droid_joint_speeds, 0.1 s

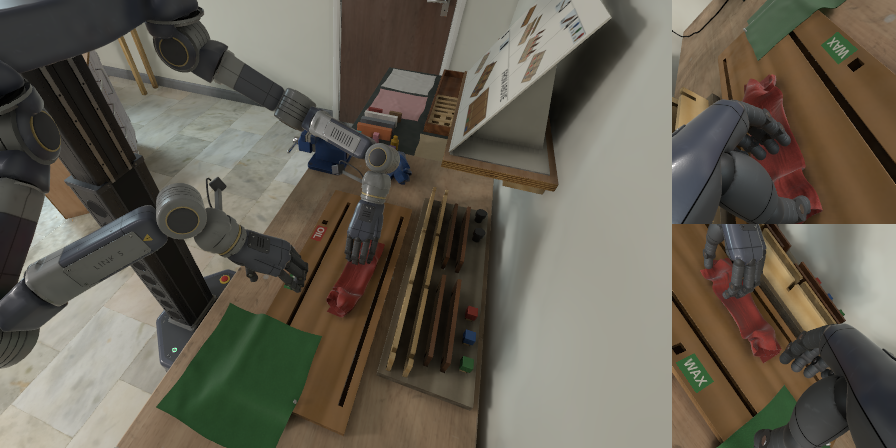R joints 57 63 -85 112 50 -70 26, 477 -147 164, 0 0 -100, 90 43 0, 71, tips 15 4 125, 21 90 125, 4 90 125, -13 90 122, -28 92 108. L joints 15 59 -58 42 83 -75 -77, 586 65 51, 0 0 -100, 0 100 0, 54, tips 15 -12 124, 21 -81 125, 4 -81 126, -13 -81 121, -28 -83 109. Torso joints 691. Base. Camera 715 -454 720, -23 64 -74, 94 35 1

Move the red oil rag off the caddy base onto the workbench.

[0.00, 0.00, 0.00, 0.00, 0.00, 0.00, 0.00, 0.26, 0.000, 0.000, 0.000, 0.000, 0.000, 0.000, 0.000, 0.000, 0.000, 0.000, 0.000, 0.000, 0.000, 0.000, 0.000, -0.01, -0.03, 0.01, -0.04, -0.01, 0.02, -0.05, 0.44, 0.000, 0.000, 0.000, 0.000, 0.000, 0.000, 0.000, 0.000, 0.000, 0.000, 0.000, 0.000, 0.000, 0.000, 0.000, 0.000, 0.000, 0.000, 0.00]
